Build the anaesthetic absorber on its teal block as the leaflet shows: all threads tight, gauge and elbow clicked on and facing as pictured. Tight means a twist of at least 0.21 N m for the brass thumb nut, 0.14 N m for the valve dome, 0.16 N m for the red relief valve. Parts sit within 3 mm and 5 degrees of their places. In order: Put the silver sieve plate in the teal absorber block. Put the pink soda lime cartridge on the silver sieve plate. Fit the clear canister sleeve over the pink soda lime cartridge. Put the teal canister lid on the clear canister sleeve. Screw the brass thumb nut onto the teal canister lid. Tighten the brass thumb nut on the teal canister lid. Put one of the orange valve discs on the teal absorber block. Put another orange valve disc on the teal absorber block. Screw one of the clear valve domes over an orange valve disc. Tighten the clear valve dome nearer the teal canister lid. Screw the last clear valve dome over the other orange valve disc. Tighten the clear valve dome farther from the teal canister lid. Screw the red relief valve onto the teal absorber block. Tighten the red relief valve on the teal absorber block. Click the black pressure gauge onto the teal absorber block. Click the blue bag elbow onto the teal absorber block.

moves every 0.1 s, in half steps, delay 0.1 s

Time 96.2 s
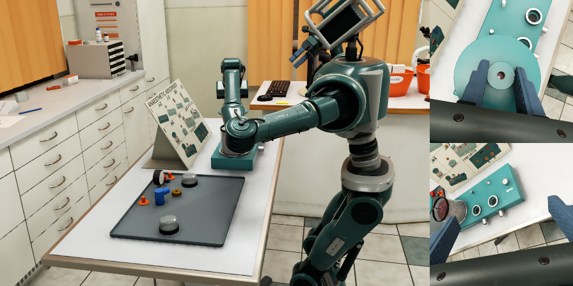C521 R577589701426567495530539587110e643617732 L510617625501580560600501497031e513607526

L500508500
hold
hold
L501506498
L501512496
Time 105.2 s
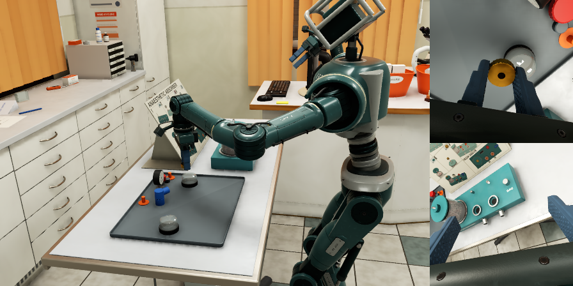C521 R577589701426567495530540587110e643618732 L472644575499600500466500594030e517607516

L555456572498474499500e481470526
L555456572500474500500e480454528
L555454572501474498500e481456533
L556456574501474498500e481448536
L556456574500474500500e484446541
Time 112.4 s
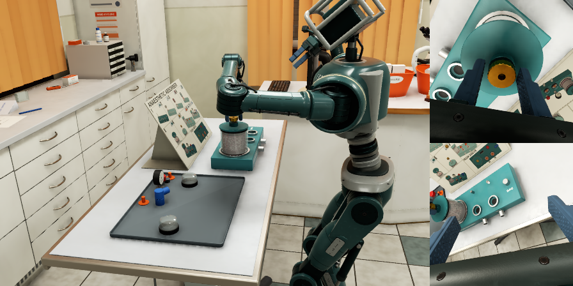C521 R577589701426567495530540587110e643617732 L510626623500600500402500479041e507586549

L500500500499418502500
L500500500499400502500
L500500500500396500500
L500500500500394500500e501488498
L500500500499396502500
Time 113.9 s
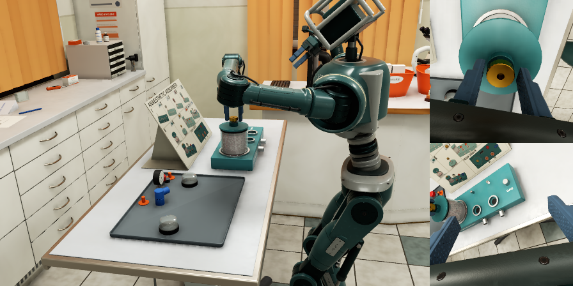C521 R577589701426567495530540587110e643618732 L510626623500600500600500497041e508578548

L500500500499396502500
L500500500500396500500
L500500500500396500500
L500500500499396502500e506480499
L500500500499396502500
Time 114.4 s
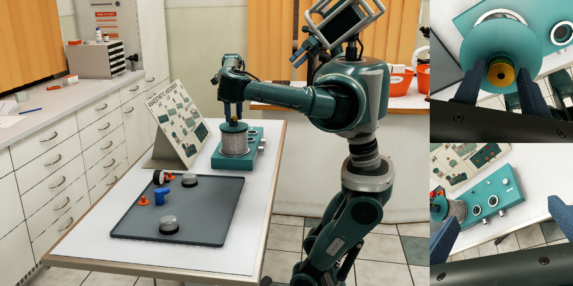C521 R577589701426567495530539587110e643618732 L510626623500600500558500582041e509574548

L500498500500394500500
L500498500500394500500
L500500500497396500500
L500500500497396500500e506480502
L500500500500396500500
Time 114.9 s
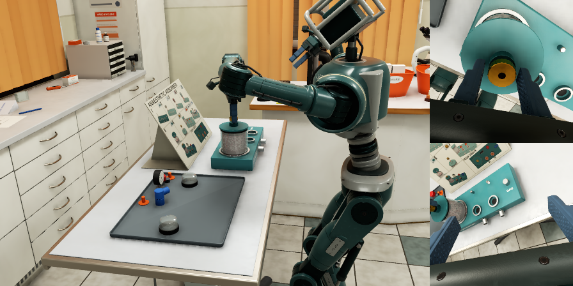C521 R577589701426567495530540587110e643618732 L510626623500600500463500593041e511570548

L500500500500396500500
L500500500499402502500
L500500500499440502500
L500500500500480500500
hold
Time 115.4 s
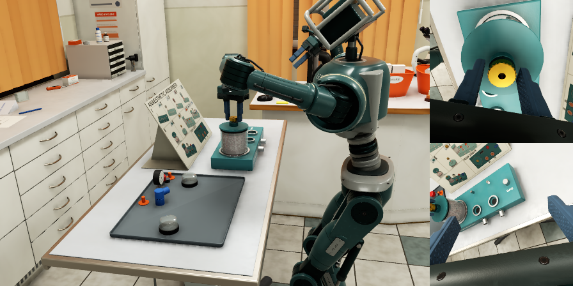C521 R577589701426567495530540587110e643618732 L510626623500600500413500550041e512567548

L500500500500500500460
hold
hold
hold
hold
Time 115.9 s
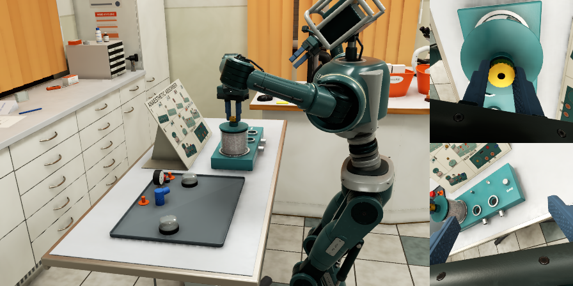C521 R577589701426567495530540587110e643618732 L510626623500600500413500550029e512567548

hold
L502500501500544500500
L500500500501588498500
L500500500501604498500e496514499
L500500500501604498500
L502500501501602498500
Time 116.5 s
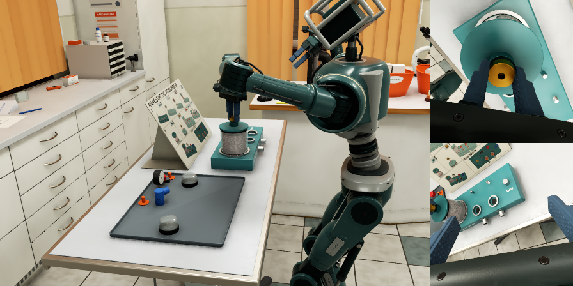C521 R577589701426567495530539587110e643618732 L510626623500600500459500591029e511570548

L502500501501602498500
L502500501501604498500
L500500500501604498500
L502500501500604497500
L502500501500604497500e497510500
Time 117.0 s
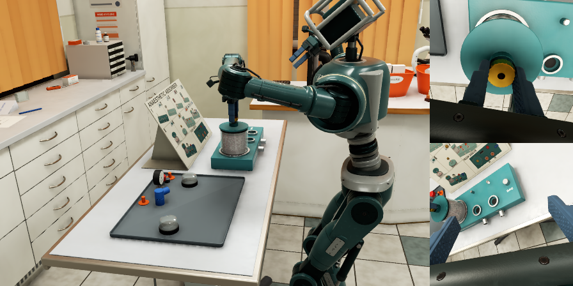C521 R577589701426567495530540587110e643617732 L510626623499600500552501585029e509575548

L502500501503604497500
L502500501503604497500
L502500501501604496500
L502500501500604497500
L502500501500604497500
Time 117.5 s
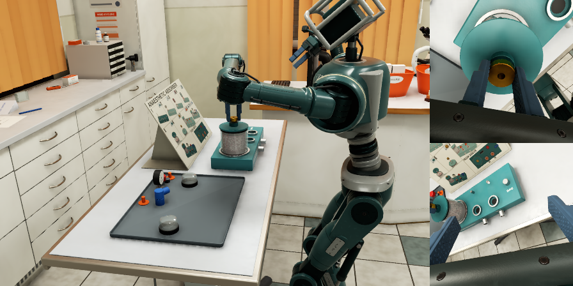C521 R577589701426567495530539587110e643618732 L510626623499600500600501503029e508578549

L502500501501604496500e498508499
L502500501501604496500
L503500500500604497500
L503500500500604497500
L503500500500604497500
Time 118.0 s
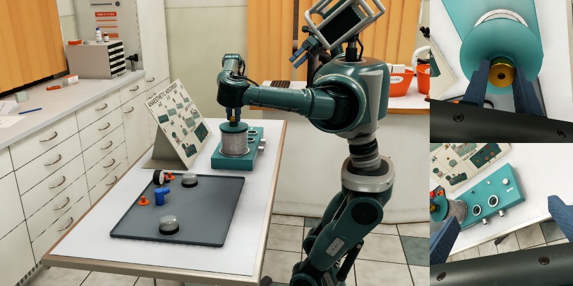C521 R577589701426567495530540587110e643618732 L510626623499600500558501418029e508581549

L503500500500602497500
L503500500500604497500
L503500500500604497500e499506502
L503500500500604497500
L503500500500604497500
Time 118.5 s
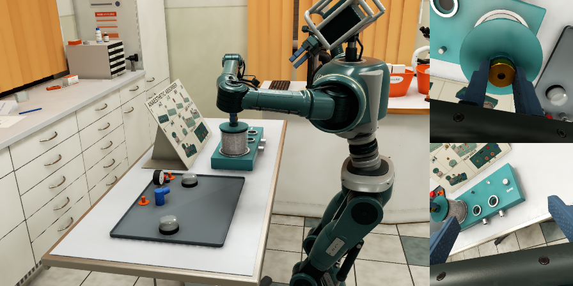C521 R577589701426567495530540587110e643618732 L510626623499600501456500410029e507584549

L503500500500604497500
L503500500500604497500
L501500498500596497500
L501500498500560497500
hold
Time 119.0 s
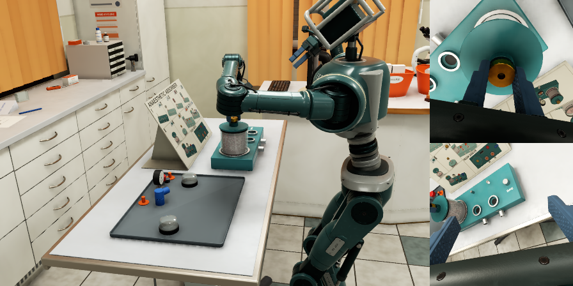C521 R577589701426567495530540587110e643618732 L510626623499600501404499474029e507587549

L503500500498504499500
hold
L501500498500500497512
hold
L500500500
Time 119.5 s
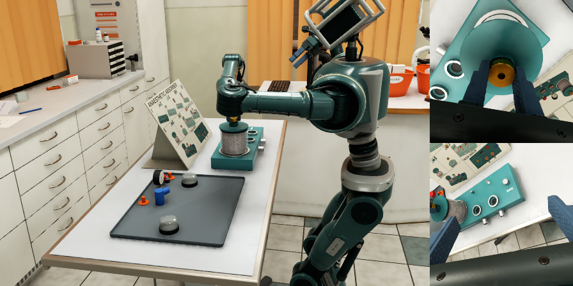C521 R577589701426567495530540587110e643618732 L510626623500600501403500475037e507587549

hold
L500500500498492499500
L500500500499456502500
L500500500499418502500e502486501
L500500500500400500500
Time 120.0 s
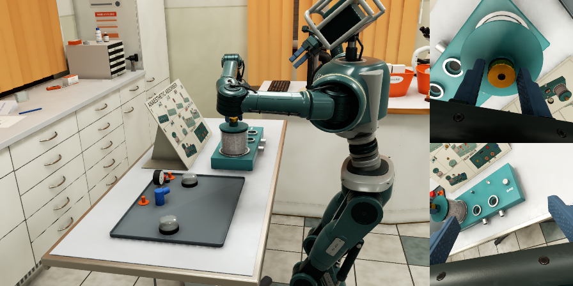C521 R577589701426567495530540587110e643618732 L510626623500600500411500454041e507586550

L500500500500398500500
L500500500499398502500
L500500500499396502500
L500500500500396500500
L500500500500398500500e503486497
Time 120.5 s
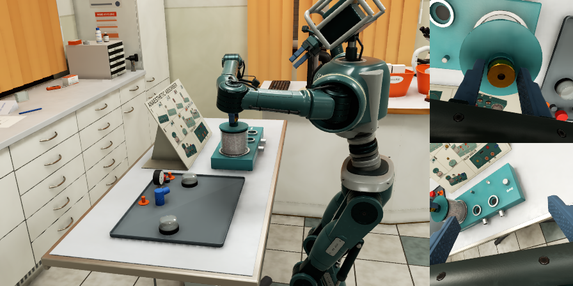C521 R577589701426567495530540587110e643618732 L510626623500600500498500400041e507584549

L500500500500398500500
L500500500499396502500
L500500500497396500500
L500500500500398500500
L500500500500398500500e504482495
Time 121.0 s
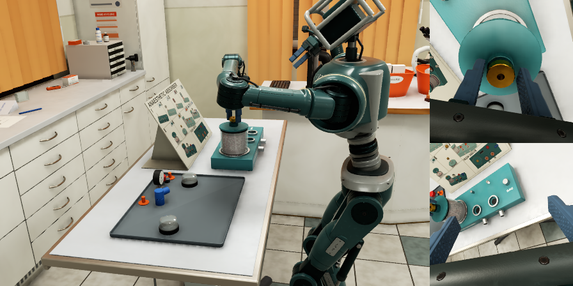C521 R577589701426567495530540587110e643618732 L510626623500600500576499435041e508581549

L500500500499398502500
L500498500499396502500
L500500500500396500500
L500500500500398500500
L500500500499398502500
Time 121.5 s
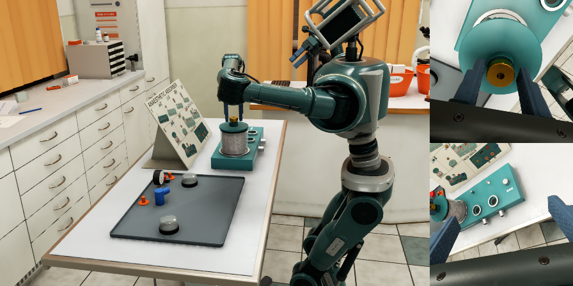C521 R577589701426567495530540587110e643618732 L510626623501600500596499526041e509577548

L500500500499396502500
L500500500499396502500
L500500500500398500500
L500500500500398500500e506480499
L500500500497398500500
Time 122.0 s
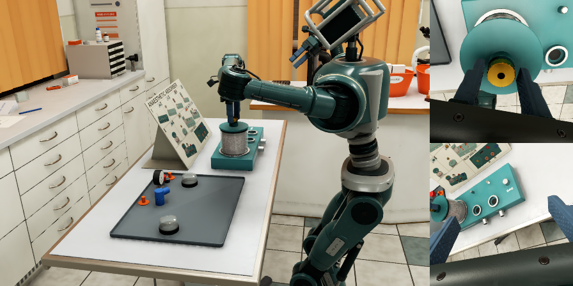C521 R577589701426567495530540587110e643618732 L510626623500600500532499595041e510573548

L502498501497398500500
L500500500499396502500
L498500499500396500500
L500500500500398500500
L500500500499404502500
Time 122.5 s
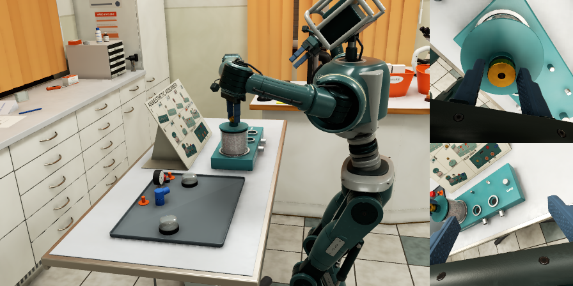C521 R577589701426567495530540587110e643618732 L510626623501600500432500573041e511569548

L502500501499440502500
L500500500500480500500
hold
L500500500500500500460
hold
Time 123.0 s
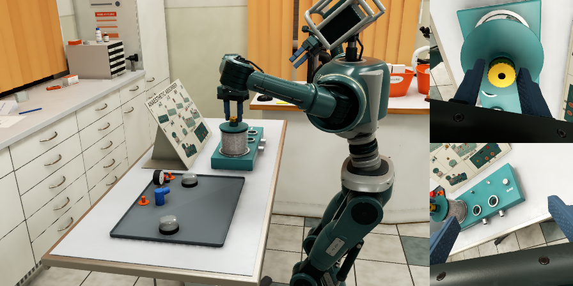C521 R577589701426567495530540587110e643618732 L510626623500600500415500553041e511568548

hold
hold
hold
hold
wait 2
L501500498500544500500
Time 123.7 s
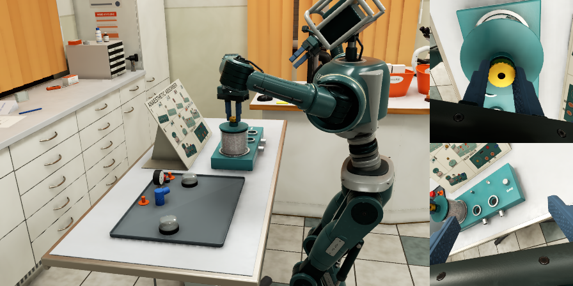C521 R577589701426567495530540587110e643618732 L510626623500600500417500556029e511568548

L501500498501588498500e497508500
L501500498501602498500
L500500500501602498500
L500500500501602498500
L500500500501604498500
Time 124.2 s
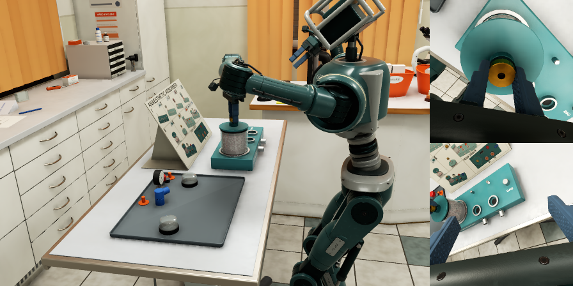C521 R577589701426567495530540587110e643618732 L510626623500600500499500600029e510571548

L500500500501604498500
L500500500500604497500
L500500500500602497500
L500500500501602498500
L500500500501604498500e499506502
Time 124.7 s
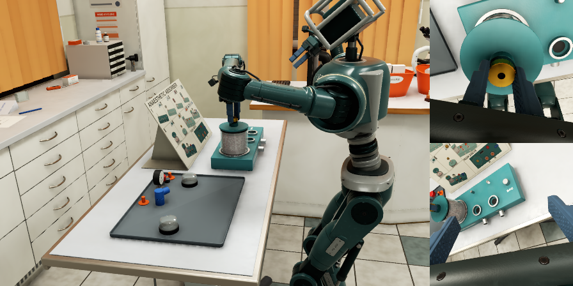C521 R577589701426567495530540587110e643618732 L510626623499600500582501557029e509576548

L502500501500604497500
L502500501501602496500
L502500501501604496500
L502500501503604497500
L502500501501604496500
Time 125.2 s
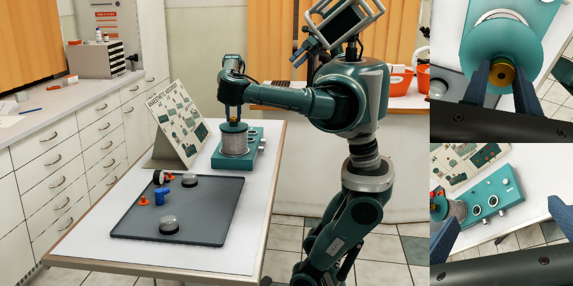C521 R577589701426567495530540587110e643618732 L510626623499600500596501472029e508579548

L502500501501602496500
L502500501500602497500
L502500501500604497500e499506502
L503500500500604497500
L503500500500604497500
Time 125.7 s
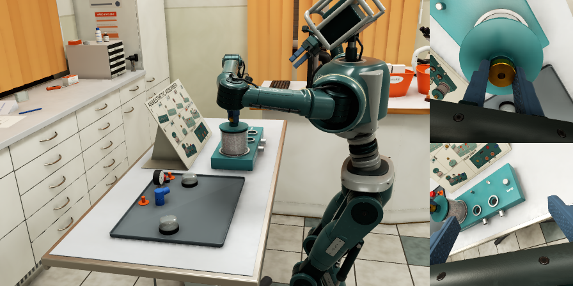C521 R577589701426567495530540587110e643618732 L510626623499600500531500405029e508582549

L503500500500604497500
L503500500500604497500
L503500500500602497500
L503500500500602497500
L503500500500604497500e499506504
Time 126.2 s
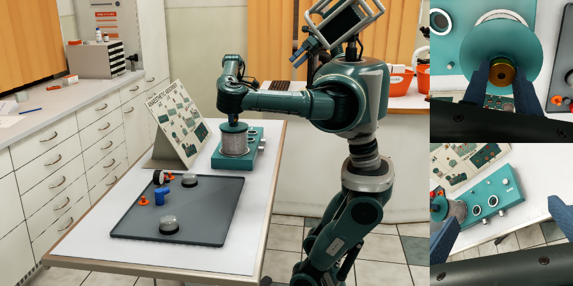C521 R577589701426567495530540587110e643618732 L510626623499600501439500421029e507585549

L503500500500604497500
L503500500500596497500
L501500498500560497500
hold
hold
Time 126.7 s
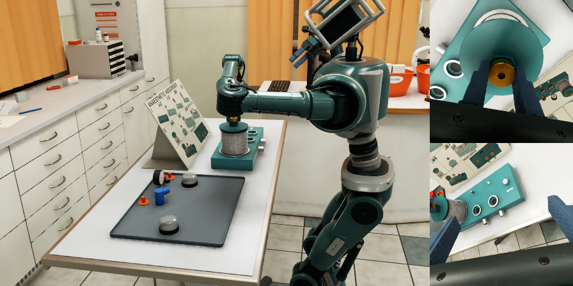C521 R577589701426567495530540587110e643618732 L510626623499600501403499476029e507587549

hold
L501500498498500499512
hold
L501500498500500497500
hold
L500500500498476499500
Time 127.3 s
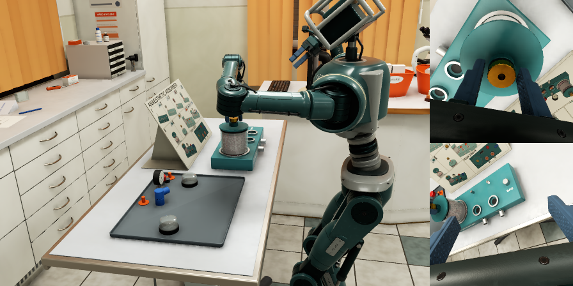C521 R577589701426567495530540587110e643618732 L510626623500600500403500476041e507587549

L500500500499436502500
L500500500499406502500
L500500500500398500500e503484497
L500500500500396500500
L500498500499396502500
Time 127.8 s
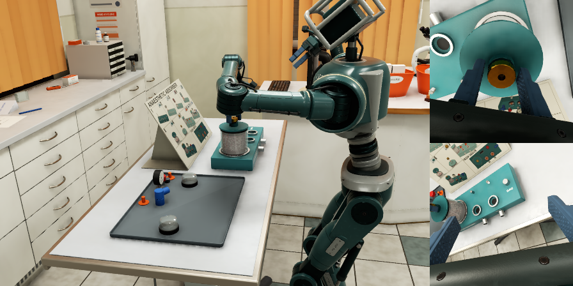C521 R577589701426567495530539587110e643617732 L510626623500600500451500413041e507584549

L500500500499398502500
L499500502500398500500
L500500500500396500500
L500500500499396502500
L500500500499396502500
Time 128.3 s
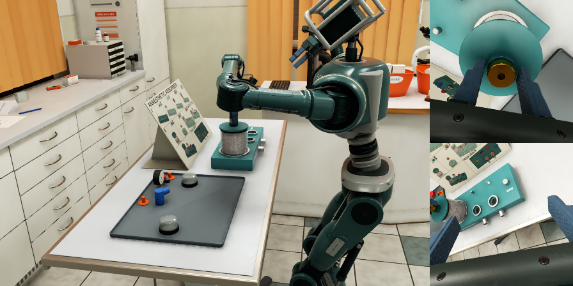C521 R577589701426567495530540587110e643617732 L510626623500600500536500407041e508582549

L500500500500396500500e503484497
L500500500500396500500
L500500500499398502500
L500500500499398502500
L500498500500396500500
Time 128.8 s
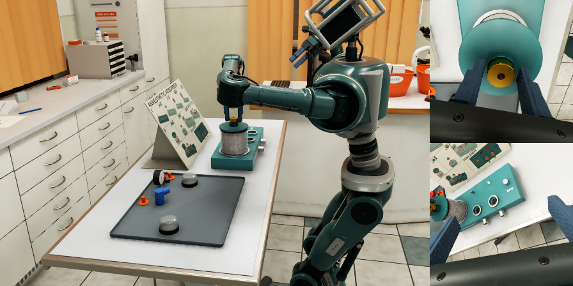C521 R577589701426567495530540587110e643618732 L510626623500600500599500488041e508579549

L500500500500396500500
L500500500499398502500
L500500500499398502500e504480501
L500500500499396502500
L500500500500396500500
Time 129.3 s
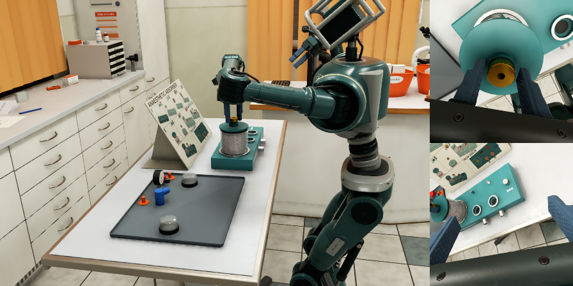C521 R577589701426567495530540587110e643618732 L510626623500600500565500576041e509575548

L500500500500398500500
L500500500499398502500
L502500501499396502500
L502500501500396500500e507480501
L500500500500396500500
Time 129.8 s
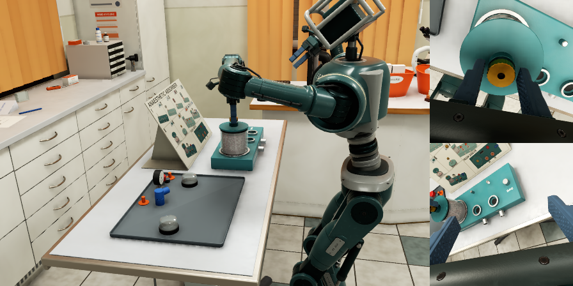C521 R577589701426567495530539587110e643618732 L510627623500600500473500596041e510571548

L498498499497396500500
L500500500498398499500
L500500500500420500500
L500500500500462500500
hold
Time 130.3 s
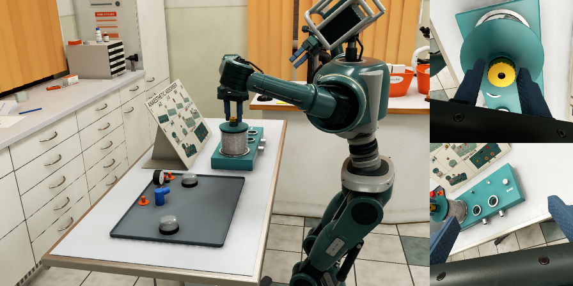C521 R577589701426567495530540587110e643617732 L510626623501600500414500552041e511568548

L500500500500500500500
L500500500500500500460
hold
hold
hold
